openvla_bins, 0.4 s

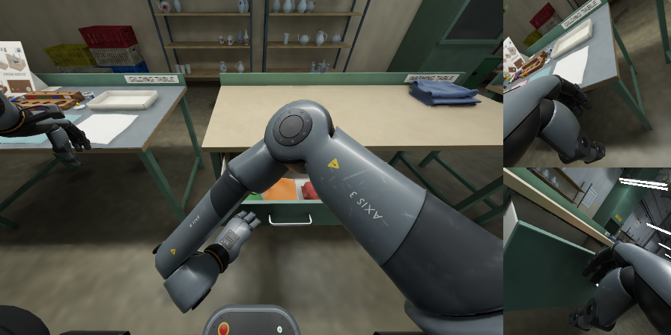R -30 193 528, 23 30 93, 56 -82 13, 55, tips 17 11 124, 27 82 125, 6 82 124, -16 82 121. L -469 -38 457, -1 70 71, 44 64 -63, 54, tips 17 -11 124, 27 -82 125, 6 -82 125, -16 -82 121. Base. Head 0 45. Camera 1236, 0 -71 -71

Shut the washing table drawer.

129 152 160 134 125 119 146 128 128 128 128 128 128 128 128 128 128 128 128 128 128 128 128 128 128 144 128 128 128 128 128 128 128 128 128 128 128 128 128 128 128 128 128
